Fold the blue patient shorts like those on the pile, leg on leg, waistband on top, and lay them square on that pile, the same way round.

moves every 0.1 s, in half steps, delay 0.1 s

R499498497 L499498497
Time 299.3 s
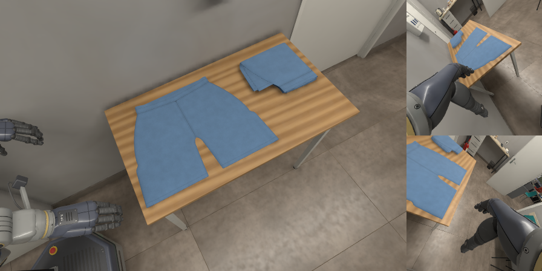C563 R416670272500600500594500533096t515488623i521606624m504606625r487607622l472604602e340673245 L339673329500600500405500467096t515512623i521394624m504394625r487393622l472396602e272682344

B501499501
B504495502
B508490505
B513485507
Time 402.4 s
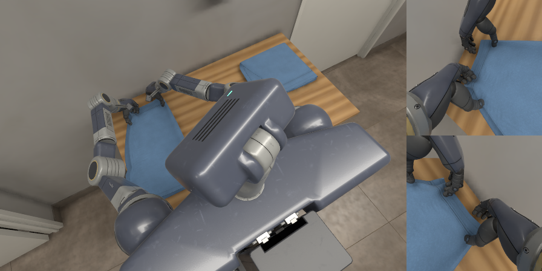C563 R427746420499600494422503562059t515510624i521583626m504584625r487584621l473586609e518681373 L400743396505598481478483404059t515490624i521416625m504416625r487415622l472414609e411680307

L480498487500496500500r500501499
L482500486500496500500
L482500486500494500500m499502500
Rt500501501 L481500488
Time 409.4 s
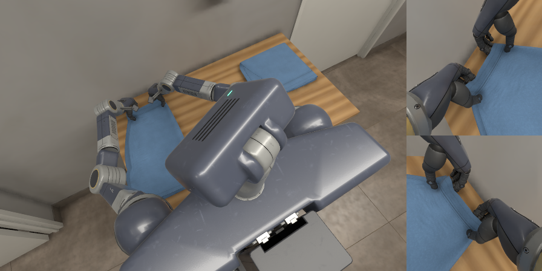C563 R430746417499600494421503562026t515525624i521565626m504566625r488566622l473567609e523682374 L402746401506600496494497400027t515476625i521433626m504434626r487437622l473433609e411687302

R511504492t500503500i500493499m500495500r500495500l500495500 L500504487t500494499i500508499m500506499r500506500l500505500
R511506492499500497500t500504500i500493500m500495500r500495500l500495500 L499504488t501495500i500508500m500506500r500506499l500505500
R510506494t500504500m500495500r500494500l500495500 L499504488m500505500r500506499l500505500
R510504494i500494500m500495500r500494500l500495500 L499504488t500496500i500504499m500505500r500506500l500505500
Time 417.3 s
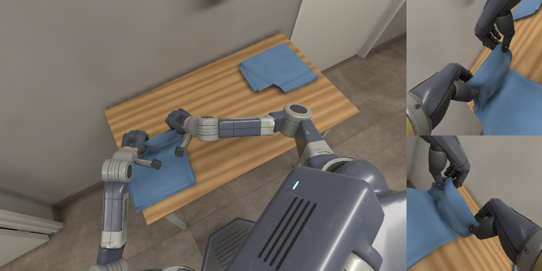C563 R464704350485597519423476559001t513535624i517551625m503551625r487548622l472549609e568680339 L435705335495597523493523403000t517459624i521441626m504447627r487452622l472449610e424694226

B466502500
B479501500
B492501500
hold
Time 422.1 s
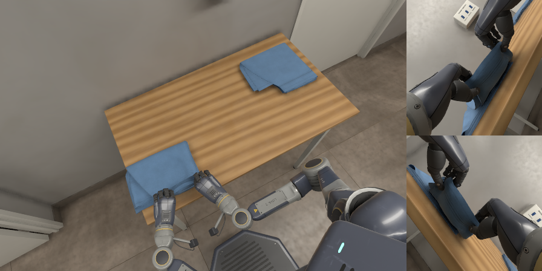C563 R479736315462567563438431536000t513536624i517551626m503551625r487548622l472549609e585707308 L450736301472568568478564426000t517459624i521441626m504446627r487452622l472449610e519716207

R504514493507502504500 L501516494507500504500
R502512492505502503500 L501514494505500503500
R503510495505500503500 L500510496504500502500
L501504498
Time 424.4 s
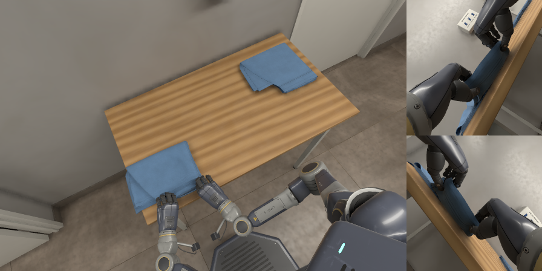C563 R480741313459558570442424529000t513536624i517551626m503552625r487548622l472549609e583709306 L450741299469559574474570433000t517458624i521441626m504446627r487452622l472449610e521715209

L501502498
R501500498
hold
Lt497501499i500496500m500495500r501495500l500496500
Lt496507501m501495500
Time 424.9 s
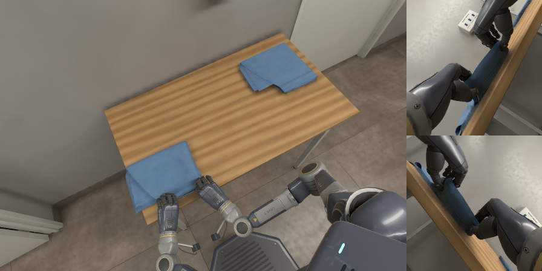C563 R480741313459558571442424528000t513536624i517551626m503552625r487548622l472549609e583709306 L450742299469559575474570434000t517458623i521441626m504446627r487451622l472449610e521715209

Li499490502m501495500l498492502
Li499490502m501493502r501490503l498492502
Li499490501m500493501r501490503l498491502
Li500490501m500493502r501490503l499491501
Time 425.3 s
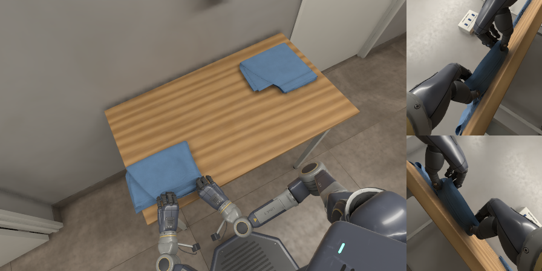C563 R480741313459558570442424528000t513536624i517551626m503552625r488547622l472549609e583709306 L450742299469559575474570434016t514465624i520429628m505438628r488443623l471440611e521715209

Li500490501m500493501r501490502l499491501
Li501490500m500493501r500490502l500491500
Li501490500m500493501r500490502l500491500
Li501490499m500493500r500490501l500491499
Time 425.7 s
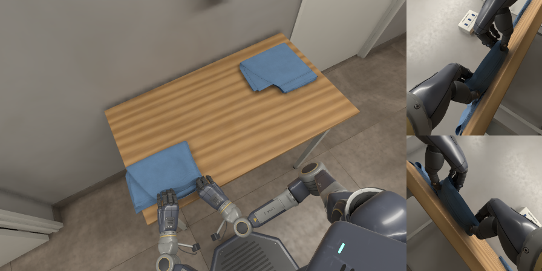C563 R480741313459558570442424528000t513536624i517551626m503552625r488547622l472549609e583709306 L450742299469559575474570434027t513465625i520417628m505429629r489430626l470429612e521715209

Li500490499m500493500r500491501l501491499
Li500490498m500493500r500492500l501491498
Li500490498m500492500r499492500l501491498
Li500492498m500492500r499493499l502491498
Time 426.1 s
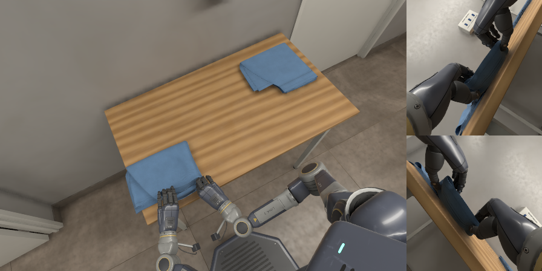C563 R480741313459558570442424528000t513536624i517551626m503551625r488547622l472549609e583709306 L450742299469559575474570434038t513466625i521404627m505421629r489419628l470418611e521715209

Rt501502499i502499500m501505500r501505500l499504500 Li500495499m500493500r499493499l502491497
Rt500496500i501504501 Li500496499m500493500r500493499l502491497
Ri501504501m501505500l497508502 Li500497499m500493499r500493499l502494497
Ri501507502m501508503r501510503l497508502 Li500497499m500493499r500493499l501495498
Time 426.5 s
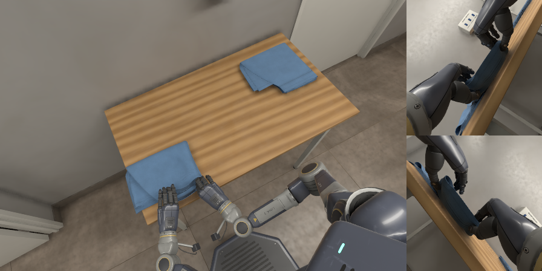C563 R480741313459558570442424528005t513534624i518552626m504556625r488552622l471552609e583709306 L450742299469559575474570434047t513466625i521397625m505412629r488410626l473408608e521715209

Ri501506502m500509503r501510503l498508502 Lm500493499r500494498l500495498
Ri501506502m500509503r501510503l498509501 Lm500493499r500494498
Ri501507501m500507501r500510502l498509501 Lm499493499r500494498l499495497
Ri500508501m500507501r500510502l499509501 Lm499494498r499492498l499495497
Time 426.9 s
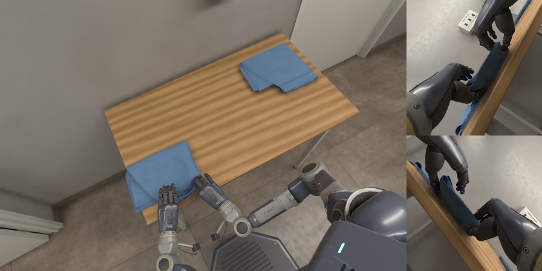C563 R480741313459558570442424528015t513532624i519558628m504565629r489562625l468563612e583709306 L450742299469559575474570434052t513466625i521394624m505403628r488402624l473402606e521715209

Ri500506501m500507501r500510502l499509500 Lm500494498r499492498
Rm500507501r500510501l500509500 Lm500494498l499496498
Ri500506501m500507500r500509501l500509499 Lr500497499
Ri500506501m500507500r499508500l500509499 Ll499496498
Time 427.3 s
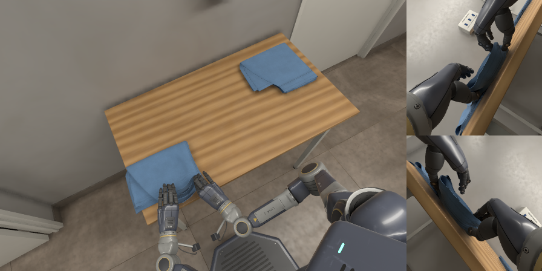C563 R480741313459558570442424528021t513532624i519562628m504574630r489575627l467574612e583709306 L450742299469559575474570434056t513466625i521394624m504395626r487394622l473401605e521715209

Ri500507501m500507500r499508500l501509498 Ll499496498
Ri500507501m500507500r499507499l501509498 Ll499496498
Ri500507501m500507500r500507499l501509498
Ri501508500m500507499r500507499l502509497
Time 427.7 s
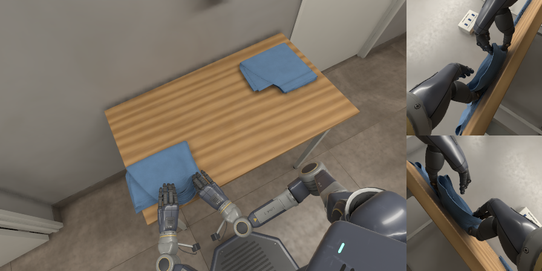C563 R480741313459558570442424528030t513532624i519570629m504582630r488585627l468586610e583709306 L450742299469559575474570434057t513466625i521394624m504394626r487393622l472396603e521715209

Ri501509500m500507499r500508499l502509497
Ri500506500m500507499r500507499l503507497
Ri500506500m500508499r500507498l503505498
Ri500507500m500508499r500506498l503506497
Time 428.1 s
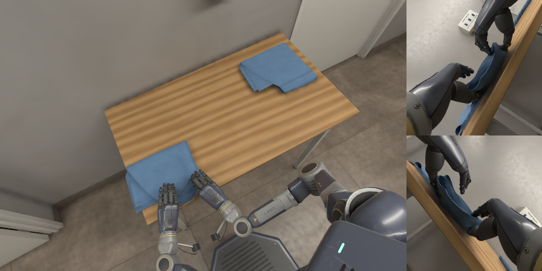C563 R480741313459558570442424528038t513532624i520577629m504591629r488594626l471596607e583709306 L450742299469559575474570434057t513466625i521394624m504394626r487393622l472396602e521715209

Ri500507500m500508499r499507498l501506497
Ri500507499m500507498r499508498
Ri500507499m500507498r499508498l499505497
Ri501510499m500507498r500506498
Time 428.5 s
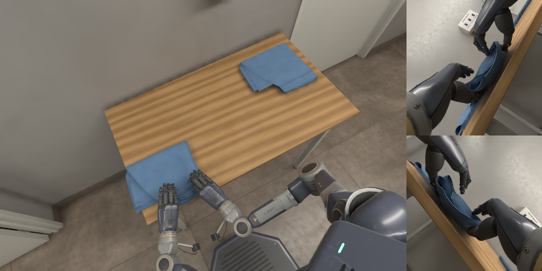C563 R480741313459558570442424528046t513532624i520585629m504601627r488603623l472602604e583709306 L450742299469559575474570434057t513466625i521394624m504394626r487393622l472396602e521715209

Ri501510499
Ri501510498
Ri500509498
Ri500506498
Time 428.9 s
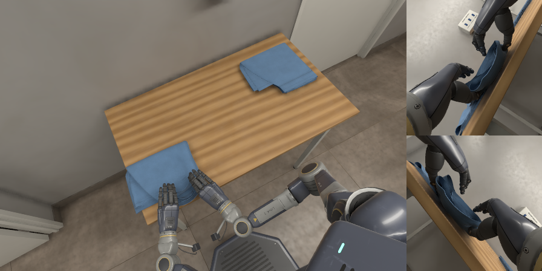C563 R480741313459558570442424528054t513532624i521595627m504606625r488607622l472602604e583709306 L450742299469559575474570434057t513466625i521394624m504394626r487393622l472396602e521715209

Ri500506498
Ri500506498
Ri500505499
Ri500505499
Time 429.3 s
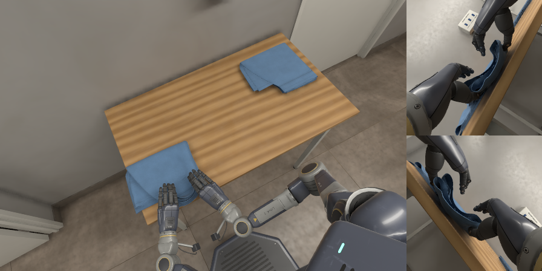C563 R480741313459558570442424528056t513532624i521599626m504606625r488607622l472602604e583709306 L450742299469559575474570434057t513466625i521394624m504394626r487393622l472396602e521715209

Ri500505498
hold
R502500496 L500500496
R506500492 L502500492
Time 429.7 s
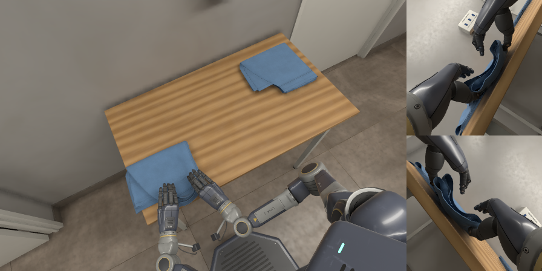C563 R480741313459558570442424528057t513532624i521601626m504606625r488607622l472602604e583709306 L450742299469559575474570434057t513466625i521394624m504394626r487393622l472396602e521715209

R508500488 L504500488
R508500488 L505500487
R509500487 L504500484
R510500485 L503500481
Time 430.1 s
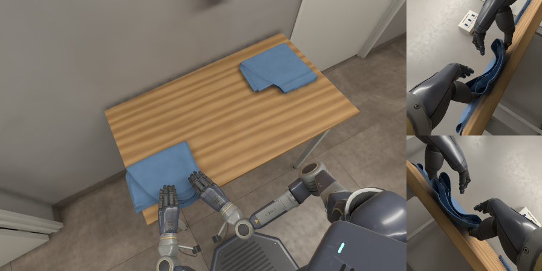C563 R481742311459558570442424528057t513532624i521601626m504606625r488607622l472602603e583709305 L450742297469559575474570434057t513466625i521394624m504394626r487393622l472396602e523714209

R513502484 L506500480
R514502482 L506502480
R513500480 L505502478
R513498480 L506500476
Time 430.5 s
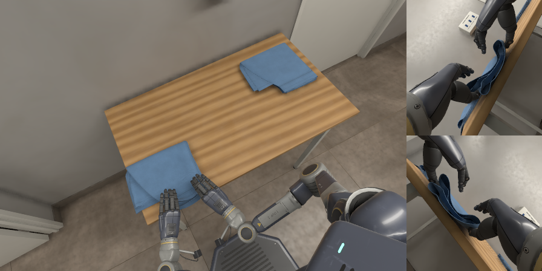C563 R484742308459558571442424528057t513532624i521601626m504606625r488607622l472602603e584710305 L451743293469559575474570434057t513466625i521394624m504394626r487393622l472396602e525713209

R513498480 L507498477
R515500481 L506498476498500499500e514492512
R515500481498500499500 L507500474e515492515
R515498481 L508500475498500499500e512492508
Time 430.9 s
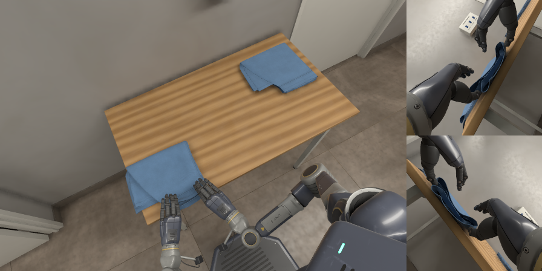C563 R487742303459558570442424528057t513532624i521601626m504606625r488607622l472603603e585710304 L453742287469559574474570433056t513466625i521394624m504394626r487393622l472396602e529711211

R513498480498500499500 L507498477498500499500e510492507
R512500481498500499500 L507498479498500499500e510492512
R511500483 L507500479498500499500e509494509
R511498483498500499500 L506498480498500499500e507494504
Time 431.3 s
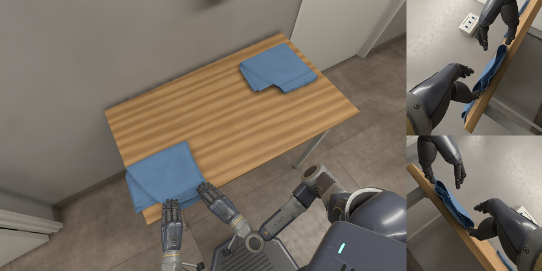C563 R489742300459559569441425530057t513532624i521601626m504606625r488607622l472603603e585710304 L454742283469561573475569432056t513466625i521394624m504394626r487393622l472396602e531709213

R510498485 L505498482
R508498488499502497500 L506498485
R505498491 L503500490
R502498496500500500500
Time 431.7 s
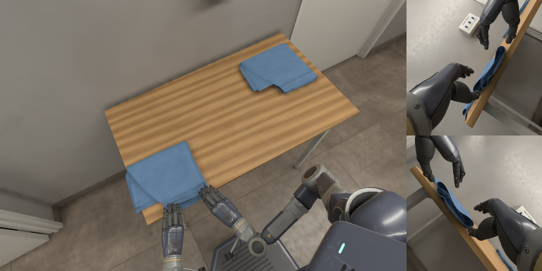C563 R491742297460560569441426531057t513532624i521601626m504606625r488607622l472603603e585711303 L455742279470561573475569432056t513466625i521394624m504394626r487393622l472396602e532708213

R501500498
L501498498
Rt501489501i500501500m500497500r500497500l500497501 Lt501511501i500502501m500502500r500503500l500502501
R501490498498500499500t502478500i500492500m500489500r500489500l500491505 L501490498498500499500t502524500i500511501m500510500r500511500l501508504
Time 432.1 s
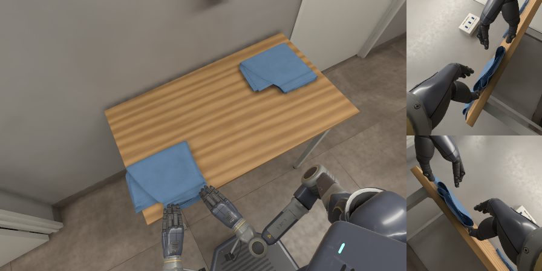C563 R491742297460560569441425531057t513532624i521601626m504606625r488607622l472603603e585710303 L455742279470561573475569432057t513466625i521394624m504394626r487393622l472396602e532708213

R499480497496500498500t502480500i500491500m500488500r500488500l500490505 L498482499496500498500i500511501m500511500r500511500l501508504
R500474500496500500500i500490499m500488500r500489500l500489504 L498476499495500497500t501515499i500512500m500511500r500511500
R500472500494500499500i501491499m500488500r500488500l500491502 L498472499496498495500i500511500m500512500r500511500l500506503e506494510
R499472502495500497500t500499500i500502500m499500500r500494500l500499500 L498470499496498495500i500510500m500512500r500511500l500507503e506494514
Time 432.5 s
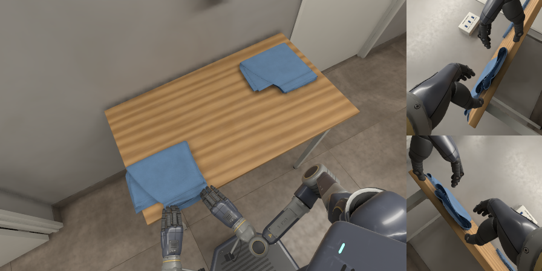C563 R491738297460563567440427533066t515511625i520591625m504593625r488594622l472590609e586709304 L455738279471564571476567430067t515489625i521408625m504406626r488406622l473404606e533707213

R499470502495502497500t500508500i500499501m500499500r500495500l500501500 L497470501495500497500t500495500i500501500m500499500r500504500
R498472504492502498500t500499500i500495500m500495500r500496500l500499500 L496472503493500496500t500501500i500501500m500501500l500502501
R498474504492500498500t500505500i500494500m500496500 L495474502494498495500t500497500i500502500m500502500r500502500l500505500
R496476507491502495500t501512498i500491499m500494499 L493476505492498494500t501490499i500509500m500508499l500504500
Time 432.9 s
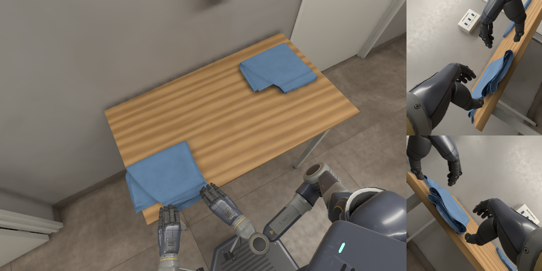C563 R491732297462567564439430537059t515513625i521586626m504587625r488586622l472587609e587709305 L454733280472568568479564426060t515488624i521414626m504412626r488413622l472410609e533707213

R494480511488502494500t500497500i500498500m500497500 L493478510488498492500t500502500i500501500m500501500r500501500l500501500
R489480517485502494500 L487478516487496491500i500499500m500501500r500501500l499500500
R484478526483502493500i500502500 L481478524485494490500i500497500l500501500
R479480532481502493500 L477480531485494490500t500503500l500501500
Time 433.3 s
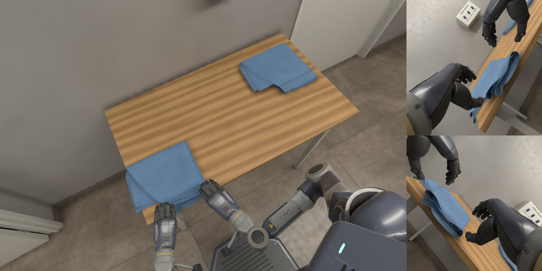C563 R489728301466575557436437545056t515513625i521583626m504584625r488584622l472586609e588709304 L452728282475576560485559420057t515488624i521417626m504416625r488415622l472413609e529711212

R475480539481502493500 L473480538485494490500
R472480546481502493500 L468480544483494489500
R469482551481502493500 L465480550483494489500
R467484555481504493500e468496513 L463482555484492487500
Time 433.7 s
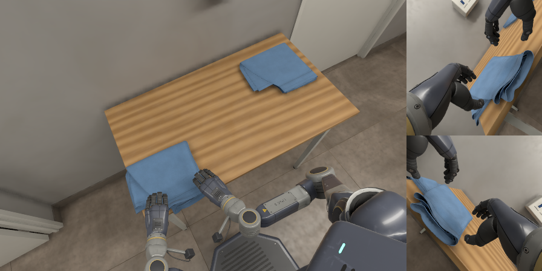C563 R484724310473585546434449555058t515510625i521583625m504583625r488584622l472586609e586711303 L445724291479585549493548413058t515490624i521416626m504416625r488416622l472414609e510720208

R465484559481504493500e460484529 L463484558484492487500
R464486560481502493500e458476537 L463486558484494487500
R464488560481502493500e460470538 L465488559484494487500
R466492557481504493500e461468536 L466492557483494489500
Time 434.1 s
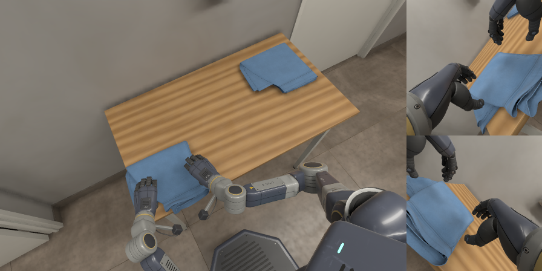C563 R476722322479592533432462563058t515510625i521583625m504583625r488584622l472586609e577706310 L437722303485592536501537407058t515490624i521416626m504416625r488416622l472414609e473722205

R471494552481504493500e464466535 L468494553483494489500e372460530
R472498551481504493500 L471498552485492490500e396458540
R471502552483504493500 L470502554485492490500
R472508553483504493500 L470506554485494490500
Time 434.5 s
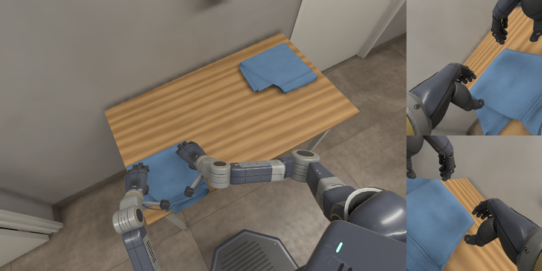C563 R469721334486597520432476569058t515510625i521583625m504583625r488584622l472586609e568699317 L430722315491597523509523403058t515490624i521416626m504416625r488416622l472414609e449713213

R471514555483502493500 L470510554487494491500
R471518552486502493500 L472516553486494493500
R472518549486504493500 L474518550486494493500
R477520544486504493500 L477520544486494493500
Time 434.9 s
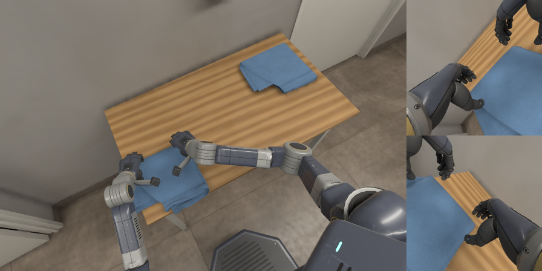C563 R462725345493599508432489573058t515510625i521583625m504583625r488584622l472586609e560692320 L423725327497599510514511402058t515490624i521416626m504416625r488416622l472414609e440704226

R480520539488504494500e466470509 L480522539486494493500
R483520532487504495500 L483520532488494494500
R489520526487502495500 L487518525489494494500
R493520517491502495500 L492520516491496495500
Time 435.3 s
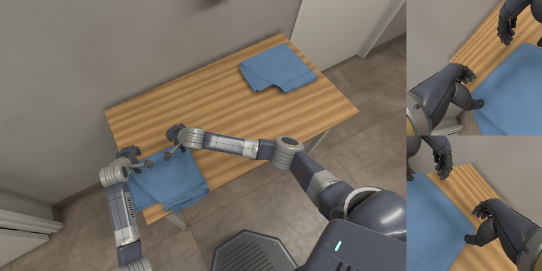C563 R457730353498600497434501575058t515510625i521583625m504583625r488584622l472586609e553687321 L418730335503600500519499402058t515490624i521416626m504416625r488416622l472414609e437697236

R495520509493502496500 L494520511493498496500
R497520505 L496520507
R499522506498500499500 L497520505497500501500
R500522504498500499500 L498522504496500500500
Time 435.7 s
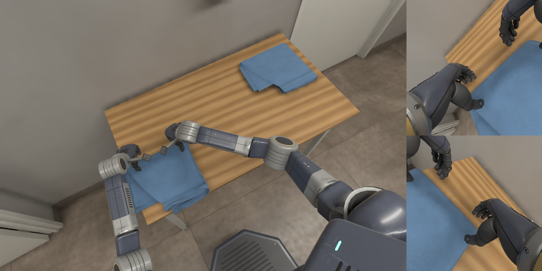C563 R456735356501600492435506576058t515510625i521583625m504583625r488584622l472586609e550686320 L417735337506600495520494402058t515490624i521416626m504416625r488416622l472414609e437695240

R499522502498500499500 L499522502
R502520501498500499500 L500520500
R503518499 L502518501500500500500
R503510499 L503510499498500499500
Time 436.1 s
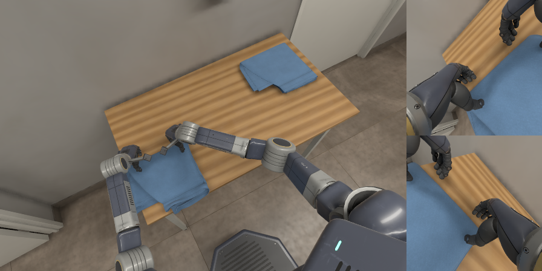C563 R456740356502600490435508575058t515510625i521583625m504583625r488584622l472586609e548687319 L416740338506600493520492402058t515490624i521416626m504416625r488416622l472414609e438695241

hold
L501498498
hold
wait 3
L504496497
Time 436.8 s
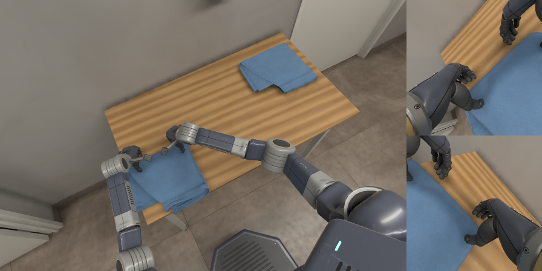C563 R456741356502600491435508575058t515510625i521583625m504583625r488584622l472586609e548687319 L416741338507599492520491402058t515490624i521416626m504416625r488416622l472414609e438695242

hold
hold
R504502497 L503504499
R504506497 L503508499
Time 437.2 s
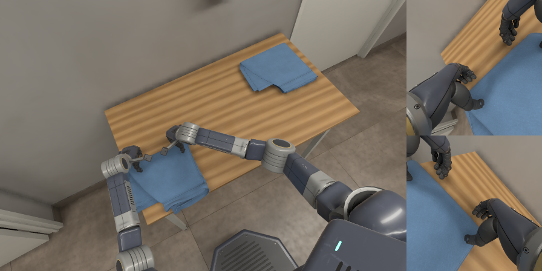C563 R456741356502600491435508575058t515510625i521583625m504583625r488584622l472586609e548687319 L416741338507599492520491402058t515490624i521416626m504416625r488416622l472414609e438695241

R503510499 L503510499
R501512498 L503512499
R502512496 L503512499
R504512497 L501512498
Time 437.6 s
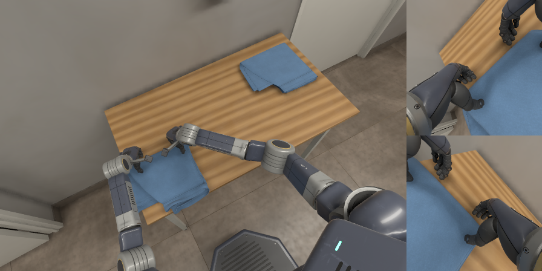C563 R456744356502600491435508575058t515510625i521583625m504583625r488584622l472586609e548688318 L416744338507599492520491402058t515490624i521416626m504416625r488416622l472414609e439695242

R504512497 L501510498
R504510497 L503508499
L503504499
hold
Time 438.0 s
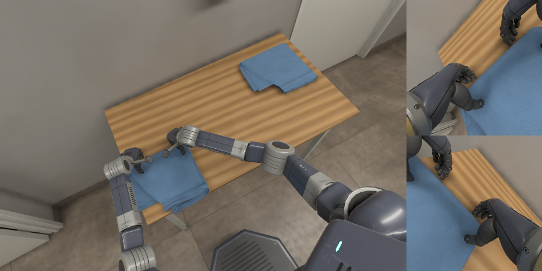C563 R456745356502600490435508575058t515510625i521583625m504583625r488584622l472586609e548689318 L416746338507599492520491402058t515490624i521416626m504417625r488416622l472414609e439696242

hold
R504502497498500499500t500505500i500495500m500495500r500495500l500495500 L505502496t500495500i500505500m500505500r500505500l500505500
R505502494 L504502493498500499500
R508502493496500498500t500505500i500495500m500495500r500495500l500495500 L505502491m500505500r500505500l500505500
R507502495t500504500i500495500m500495500r500495500l500495500 L505502491498500499500t501496500i500505500m500505500r500505500l500505500
